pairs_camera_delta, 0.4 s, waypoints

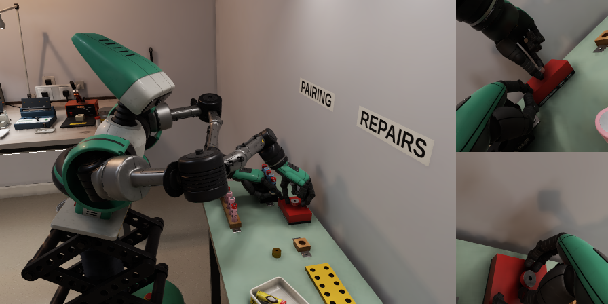R 209 149 1061, 2 93 37, 98 6 -20, 30, tips 14 24 125, 24 68 125, 6 69 125, -10 41 58, -22 40 52. L 115 160 1128, 40 86 30, -91 33 27, 0, tips 33 -78 94, 29 -110 121, 5 -40 65, -10 -38 58, -22 -37 54. Base. Camera 1402, -1 -92 -39

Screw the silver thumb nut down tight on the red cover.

R: position x=-1 y=+1 z=+1 rotation rx=-0.3 ry=-43.7 rz=-17.1 grip=+1 thumb thumb_x=+1 thumb_y=+0 thumb_z=+0 index index_x=-1 index_y=+1 index_z=+0 middle middle_x=+0 middle_y=+0 middle_z=+0 ring ring_x=+0 ring_y=-1 ring_z=+6 little little_x=+1 little_y=-2 little_z=+7 | L: position x=+0 y=+4 z=+3 rotation rx=+0.3 ry=-0.5 rz=+1.0 thumb thumb_x=+0 thumb_y=+0 thumb_z=+0 index index_x=-1 index_y=+9 index_z=+2 middle middle_x=+0 middle_y=+0 middle_z=+0 ring ring_x=+0 ring_y=+0 ring_z=+0 little little_x=+0 little_y=+0 little_z=+0 | base forward=+0 left=+0 turn_left=+0.0
